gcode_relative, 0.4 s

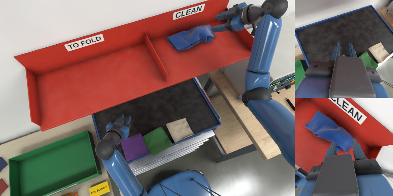R 723 -338 433, 66 30 -69, 65 -69 31, 50. L 557 180 184, 62 -48 -62, -61 -79 0, 24. Base. Camera 244 177 991, 42 -15 -90, -38 -93 -2

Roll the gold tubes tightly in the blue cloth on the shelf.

T1 G91 G1 X-3.0 Y-19.9 Z-10.2 A11.5 B1.6 C-6.3 S50.3
